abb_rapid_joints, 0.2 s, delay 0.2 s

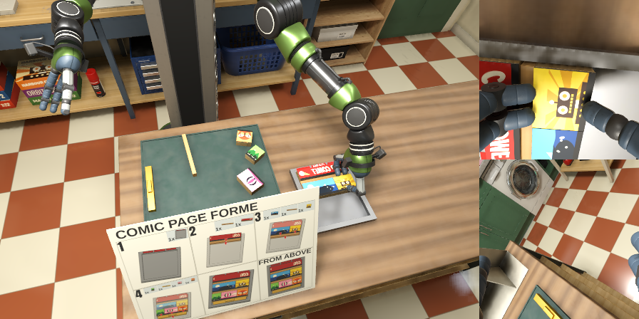R joints 0 -33 125 65 -20 73, 472 -211 256, 81 -18 -56, -51 -69 -51, 126, tips 0 -75 146, 12 74 147, -12 74 147. L joints 41 18 60 24 -43 141, 513 559 26, 1 1 -100, 96 27 1, 38, tips 0 28 129, 12 -27 131, -12 -27 131. Torso joints 800. Base. Camera 966 219 794, -56 2 -83, -2 100 4
T_ROB_R: MoveAbsJ [0.4,-32.5,125.4,65.4,-20.4,73.1], vmax, fine, tool0;
T_ROB_R: g_MoveTo 126.1;
T_ROB_R: Set_thumb [0.0,-74.9,145.6];
T_ROB_R: Set_index [11.5,73.6,146.7];
T_ROB_R: Set_middle [-11.5,73.6,146.7];
T_ROB_L: MoveAbsJ [41.2,18.2,59.7,24.4,-42.6,141.4], vmax, fine, tool0;
T_ROB_L: g_MoveTo 37.8;
T_ROB_L: Set_thumb [0.0,27.6,129.2];
T_ROB_L: Set_index [11.5,-27.3,131.0];
T_ROB_L: Set_middle [-11.5,-27.4,131.1];
Set_torso [800.3];
Set_base [0.0,0.0,0.0];

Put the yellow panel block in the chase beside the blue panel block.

T_ROB_L: MoveAbsJ [41.2,17.5,62.5,23.3,-44.5,142.8], vmax, fine, tool0;
T_ROB_L: g_MoveTo 47.8;
T_ROB_L: Set_thumb [0.0,32.9,129.3];
T_ROB_L: Set_index [11.5,-32.4,131.1];
T_ROB_L: Set_middle [-11.5,-32.5,131.1];
Set_base [-0.2,-0.2,0.0];
